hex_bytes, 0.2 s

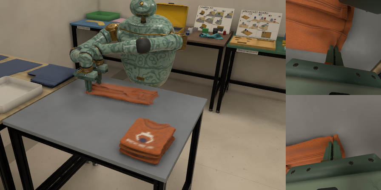R -302 669 1361, 1 100 3, -94 0 34, 4. L -262 670 1476, -2 100 -3, -94 -1 34, 2. Base. Camera 686, 1 45 89, 100 -3 0

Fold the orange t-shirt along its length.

7FC7FF806800800800FFF800800800800800800FFF800800800
